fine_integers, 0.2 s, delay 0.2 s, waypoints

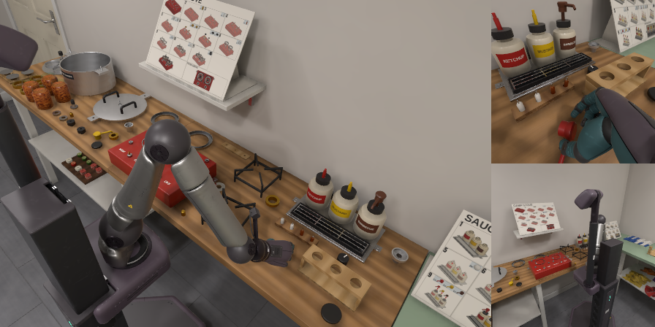R 394 -322 34, 48 33 -81, 57 -82 0, 25, tips 15 19 125, 15 75 125, 7 44 75, -10 40 66, -21 39 60. Base. Camera -203 -621 942, 60 46 -65, 64 -77 5
39369,-32190,3379,-27005,-8435,-8746,2514,1503,1890,12465,1519,7451,12495,658,4357,7460,-956,4037,6629,-2084,3859,5988,0,0,0

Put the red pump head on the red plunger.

40090,-31751,2220,-27067,-8392,-8570,1808,1503,2490,12465,1519,7051,12596,659,4358,7472,-962,3962,6622,-2062,3860,6003,1,62,1
